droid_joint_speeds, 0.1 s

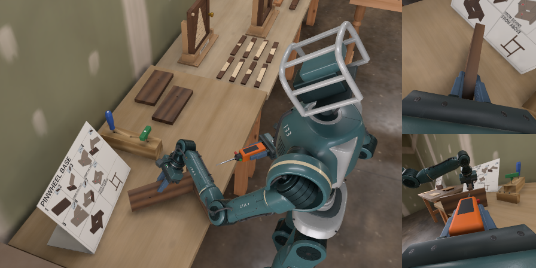R joints -41 4 14 112 -66 58 -110, 282 -169 918, 70 71 0, 71 -70 0, 42. L joints 41 3 -49 72 -4 -96 -96, 569 105 901, 42 39 -82, 69 -73 0, 22. Torso joints 495. Base. Camera 22 1015 2240, 26 -65 -71, -93 -36 -2

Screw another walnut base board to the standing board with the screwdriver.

[0.00, 0.00, 0.00, 0.00, 0.00, 0.00, 0.00, 0.71, -0.04, -0.03, -0.03, -0.05, -0.04, 0.03, 0.09, 1.00, 0.000, 0.000, 0.000, 0.00]
